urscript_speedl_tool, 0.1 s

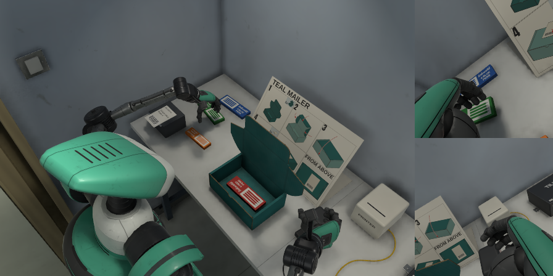R 258 931 533, -11 51 86, 99 15 4, 60, tips 15 9 125, 21 84 126, 4 84 125, -12 85 122, -28 87 110. L -45 1071 1075, 0 100 0, -76 0 -64, 74, tips 15 -2 124, 21 -92 125, 4 -92 126, -12 -92 122, -28 -94 108. Base. Camera 2030, -3 75 66, 100 5 0

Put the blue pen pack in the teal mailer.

speedl(in_tool([0.000, 0.000, 0.000, 0.00, 0.00, 0.00]), a=5) # right
rq_move(95) # right
set_thumb([0.000, 0.000, 0.000]) # right
set_index([0.000, 0.000, 0.000]) # right
set_middle([0.000, 0.000, 0.000]) # right
set_ring([0.000, 0.000, 0.000]) # right
set_little([0.000, 0.000, 0.000]) # right
speedl(in_tool([-0.127, -0.225, 0.097, 0.00, 0.00, 0.00]), a=5) # left
rq_move(56) # left
set_thumb([0.000, 0.000, 0.000]) # left
set_index([0.000, 0.000, 0.000]) # left
set_middle([0.000, 0.000, 0.000]) # left
set_ring([0.000, 0.000, 0.000]) # left
set_little([0.000, 0.000, 0.000]) # left
set_base([0.000, 0.000, 0.00])
